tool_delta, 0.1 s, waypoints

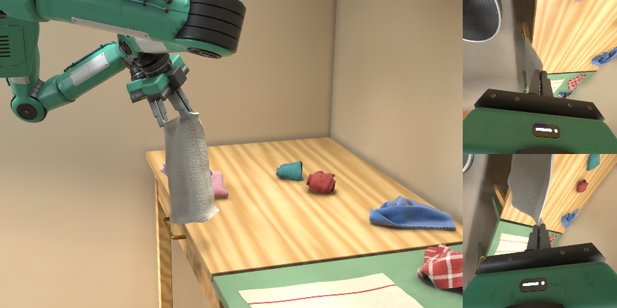R -103 369 1505, 45 86 25, 44 -46 77, 3. L -175 439 1689, 36 89 -28, 92 -28 27, 3. Base. Camera 846, 0 30 95, 100 0 0

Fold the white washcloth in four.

R510495508505497521501 L507501489496512501501 B500500500
